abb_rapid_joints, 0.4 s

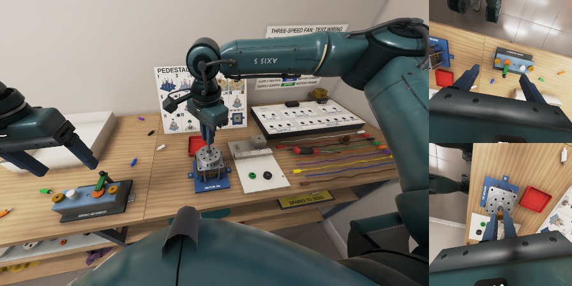R joints 107 23 -97 102 -75 87 -43, 416 -45 186, 1 0 -100, 87 50 1, 14. L joints 108 68 -84 127 109 -103 62, 332 261 231, 1 -1 -100, -1 100 -1, 88. Torso joints 383. Base. Head -10 45. Camera 108 -13 474, 70 -12 -71, -17 -99 0
T_ROB_R: MoveAbsJ [107.5,23.3,-96.9,102.0,-74.9,86.7,-42.6], vmax, fine, tool0;
T_ROB_R: g_MoveTo 13.8;
T_ROB_L: MoveAbsJ [108.2,67.9,-84.4,126.9,109.3,-102.9,62.0], vmax, fine, tool0;
T_ROB_L: g_MoveTo 87.6;
Set_torso [383.4];
Set_base [0.0,0.0,0.0];
Set_head [-9.5,45.0];

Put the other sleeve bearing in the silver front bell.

T_ROB_R: MoveAbsJ [107.1,23.4,-97.1,102.2,-75.0,86.5,-42.6], vmax, fine, tool0;
T_ROB_R: g_MoveTo 0.0;
T_ROB_L: MoveAbsJ [108.3,67.7,-84.4,126.7,109.4,-103.0,62.0], vmax, fine, tool0;
Set_base [-0.1,-0.1,0.0];
Set_head [-9.4,45.0];
